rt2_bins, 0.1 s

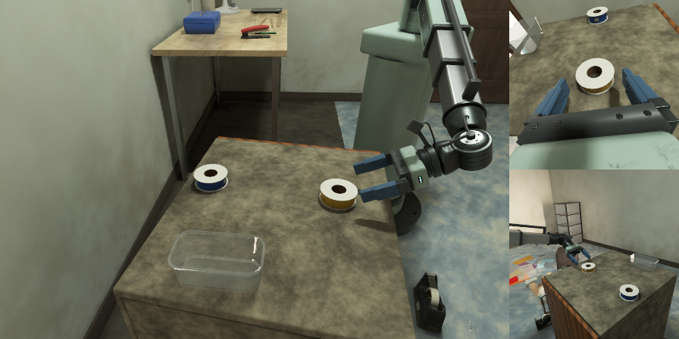R 337 -749 54, -66 -62 -42, -68 73 0, 94. Camera 640 -1311 484, -64 53 -55, 64 76 -2

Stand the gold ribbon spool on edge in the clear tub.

0 127 128 127 128 128 128 0
